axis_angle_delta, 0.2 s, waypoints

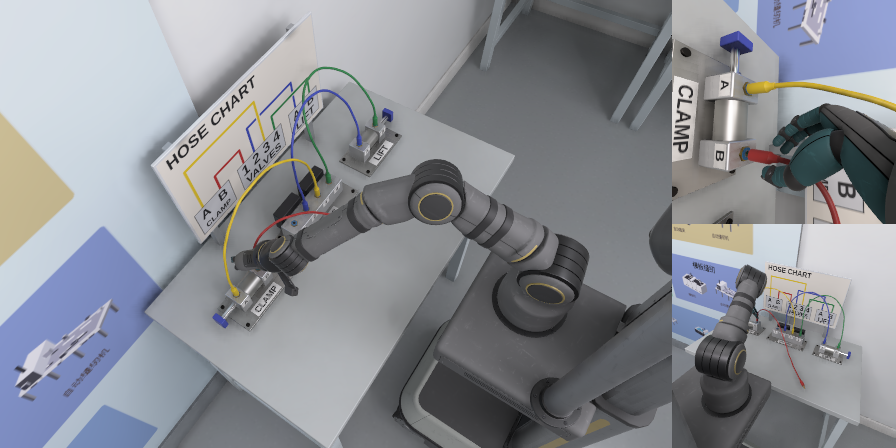R 621 224 103, 31 -40 -86, 79 62 0, 24, tips 12 21 105, 20 57 105, 6 58 106. Base. Camera 110 510 1152, 33 -38 -86, -82 -56 -7

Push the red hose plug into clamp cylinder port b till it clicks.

position: 0.0 -0.1 0.0; rotation: 0.99 0.12 -0.09 0.1; gripper: 2.4; thumb: 0.0 0.1 0.0; index: -0.1 -0.1 0.0; middle: 0.0 0.0 0.0
base: 0.0 0.0 0.0
